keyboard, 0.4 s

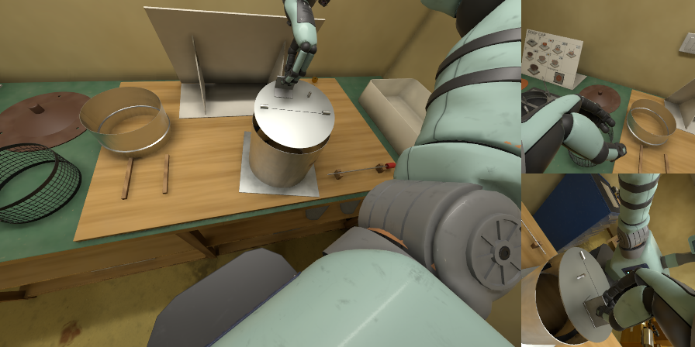R 78 197 349, -20 97 -11, 25 -6 -97, 0, tips 13 35 102, 18 45 103, 4 42 105. L -388 151 105, 57 66 48, 76 -20 -62, 27, tips 12 -20 105, 17 -59 105, 3 -59 105. Base. Head -32 49. Camera 435, 9 85 52, 99 -11 0

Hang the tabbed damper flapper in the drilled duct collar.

R> d1 f1 q2 L> x1
